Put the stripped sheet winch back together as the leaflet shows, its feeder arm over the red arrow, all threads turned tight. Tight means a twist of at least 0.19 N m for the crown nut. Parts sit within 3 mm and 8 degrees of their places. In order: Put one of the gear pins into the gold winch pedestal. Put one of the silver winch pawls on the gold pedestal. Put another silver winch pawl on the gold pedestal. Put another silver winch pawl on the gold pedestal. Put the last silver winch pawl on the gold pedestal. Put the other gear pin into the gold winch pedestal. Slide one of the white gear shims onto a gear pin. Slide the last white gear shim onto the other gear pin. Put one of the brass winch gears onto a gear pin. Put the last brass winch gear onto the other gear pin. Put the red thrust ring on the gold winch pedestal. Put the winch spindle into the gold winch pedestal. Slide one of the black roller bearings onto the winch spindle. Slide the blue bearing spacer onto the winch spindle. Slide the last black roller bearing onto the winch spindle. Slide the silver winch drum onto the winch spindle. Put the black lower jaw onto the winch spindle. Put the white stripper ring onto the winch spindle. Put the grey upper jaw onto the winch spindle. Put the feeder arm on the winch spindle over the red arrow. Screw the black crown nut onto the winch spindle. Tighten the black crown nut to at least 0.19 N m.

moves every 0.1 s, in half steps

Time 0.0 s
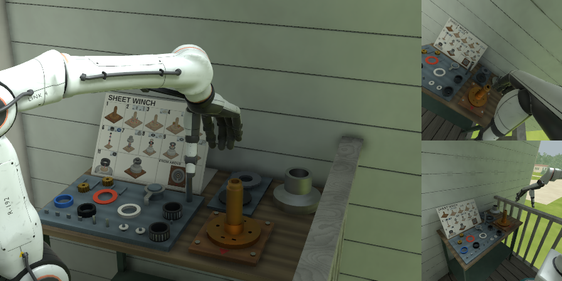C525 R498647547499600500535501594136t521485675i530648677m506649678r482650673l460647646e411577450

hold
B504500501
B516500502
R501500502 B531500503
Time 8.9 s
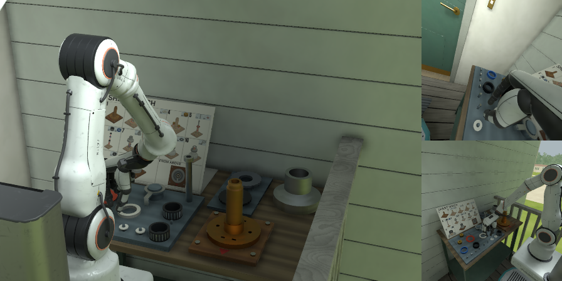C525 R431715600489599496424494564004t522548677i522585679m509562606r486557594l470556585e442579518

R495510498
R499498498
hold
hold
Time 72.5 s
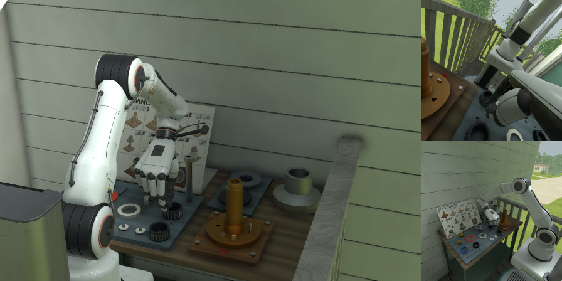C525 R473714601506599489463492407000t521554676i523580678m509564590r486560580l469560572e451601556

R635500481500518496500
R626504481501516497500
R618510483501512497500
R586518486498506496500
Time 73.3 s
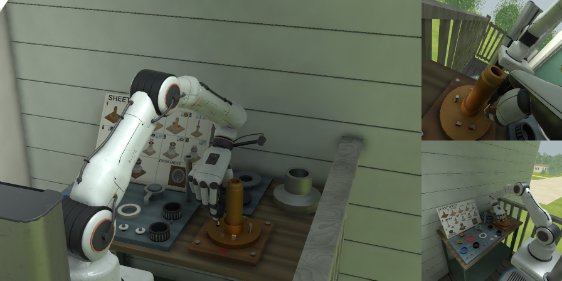C525 R508719596505599487450492414000t521554676i523580678m509564590r486560580l469560572e470610557

hold
hold
hold
R497498499
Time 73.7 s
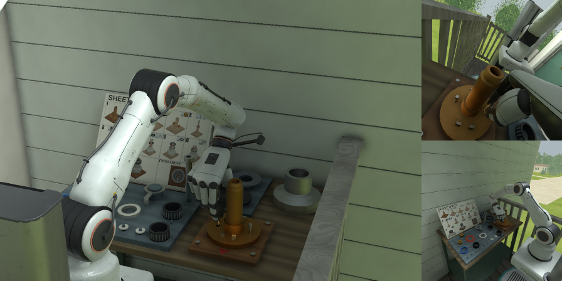C525 R508719597506599488451492413000t522554676i523580678m510564589r485561579l469560572e469610557

hold
R497498499
hold
hold
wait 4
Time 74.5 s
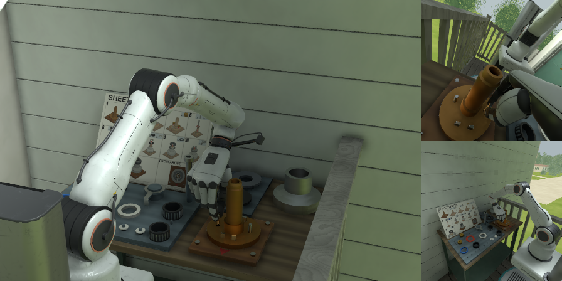C525 R507719597506599488451492413000t522554676i523580678m510564589r485561579l469560572e469610557

R500500500498500501500
R501504502496500502500
R500506500496500502500
R499506498
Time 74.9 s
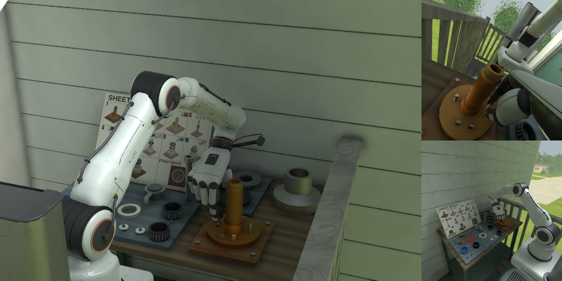C525 R507720597505599485451490413000t522554676i523580678m510564589r485561579l469560572e470612558

R499504498
hold
R499504498
R499506498
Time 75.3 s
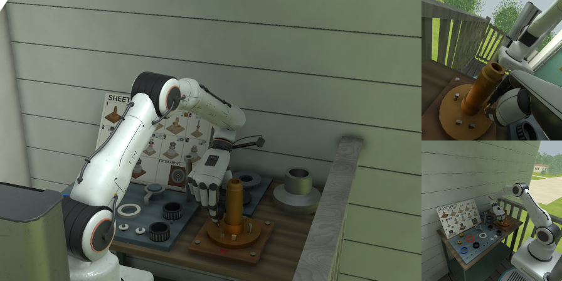C525 R507721597505599485451490413000t522554676i523580678m510564589r485561579l469560572e470612559

R501508497
R500508500
R499508498
hold
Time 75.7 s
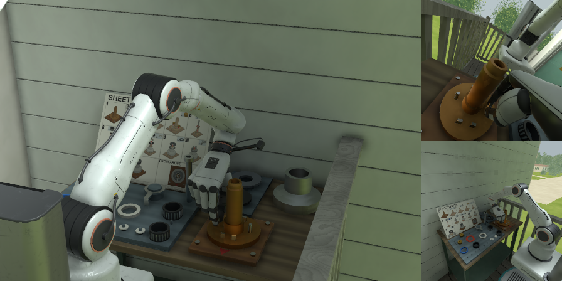C525 R507723597505599485451490414000t522554676i523580678m510564589r485561579l469560572e470613559

hold
hold
Rt501505499i501495499
R500500500t500501500i500499500
Rt500499500i500501500
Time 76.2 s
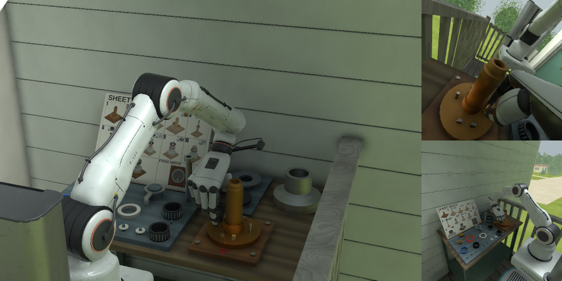C525 R508723597505599486451490414000t521553676i523580678m510564589r485561579l469560572e470613559

Rt500499500i500502500
Rt500498500
Rt500498500i499502500
hold
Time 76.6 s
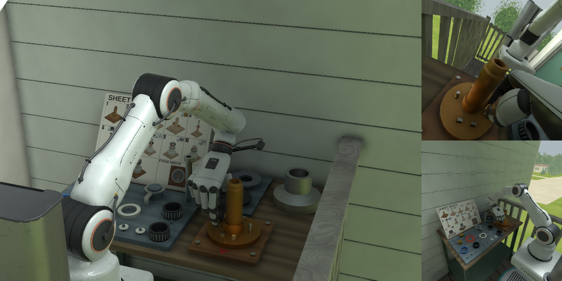C525 R508723597505599486451490413001t521551676i523582678m510564589r485561579l469560572e470613559

Rm500500501r500500501l500500501
Rt500499500i500501500m500500503r500499502l500500504
Rt500499500i500501500m499498510r500497509l501497507
Rm499498512r500498506l502495506
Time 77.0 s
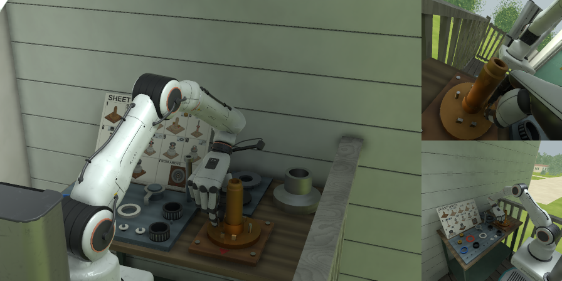C525 R508723597505599486451490413003t521550676i522584678m509563593r485559583l469559576e470613559

Rt500499500m500500507l501497506
R499490498m500500503r501498505l501498504
R499472498m500500503l501500503
R499466498r500499504l501500502
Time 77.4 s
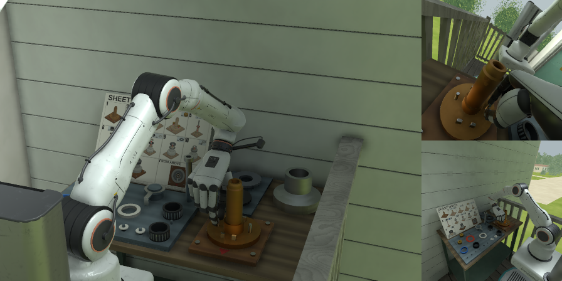C525 R508722597505599486451490413003t521549676i522584678m509563601r486556590l470555582e470612559

R499478498m500500503r499501502l500501502
Rr499501502
Rm500499502r500501502
hold
